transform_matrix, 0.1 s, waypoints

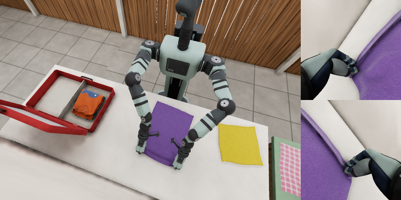R 648 -54 16, 6 1 -100, 100 0 6, 2, tips 13 28 105, 18 40 105, 4 44 107, -10 39 103. L 659 169 16, 6 0 -100, -99 8 -6, 3, tips 14 -28 106, 22 -44 106, 4 -43 107, -11 -39 103. Base. Camera 828 67 1082, -46 -16 -87, -33 94 0
right matrix: 0.004 0.998 0.060 0.648 1.000 -0.005 0.015 -0.054 0.015 0.060 -0.998 0.016; gripper: 0.002; thumb: 0.013 0.028 0.105; index: 0.018 0.040 0.105; middle: 0.004 0.044 0.107; ring: -0.010 0.039 0.103
left matrix: -0.082 -0.995 0.060 0.659 -0.997 0.082 -0.005 0.169 0.000 -0.060 -0.998 0.016; gripper: 0.003; thumb: 0.014 -0.028 0.106; index: 0.022 -0.044 0.106; middle: 0.004 -0.043 0.107; ring: -0.011 -0.039 0.103
base: 0.000 0.000 0.000

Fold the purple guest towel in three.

right matrix: 0.003 0.999 0.045 0.644 1.000 -0.003 0.009 -0.054 0.009 0.045 -0.999 0.020; gripper: 0.000; thumb: 0.015 0.052 0.096; index: 0.016 0.030 0.100; middle: 0.004 0.034 0.102; ring: -0.010 0.039 0.102
left matrix: -0.086 -0.995 0.053 0.656 -0.996 0.085 -0.004 0.169 -0.001 -0.053 -0.999 0.022; gripper: 0.000; thumb: 0.015 -0.053 0.096; index: 0.016 -0.030 0.100; middle: 0.004 -0.034 0.102; ring: -0.011 -0.038 0.103
